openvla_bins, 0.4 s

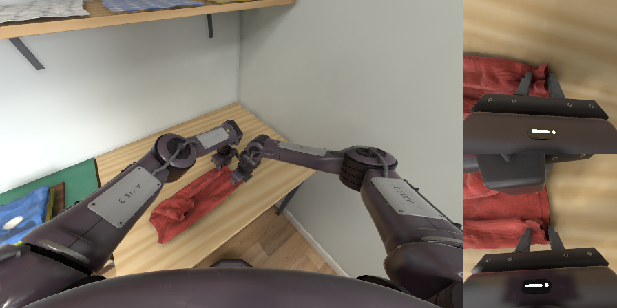R 29 128 766, -21 51 83, 74 -47 48, 34. L -49 69 818, -11 61 79, 74 -48 47, 34. Base. Head 0 50. Camera 1487, 0 -64 -77

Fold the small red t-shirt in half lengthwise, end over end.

126 129 127 128 129 128 55 126 129 127 128 127 129 55 128 128 128 128 128
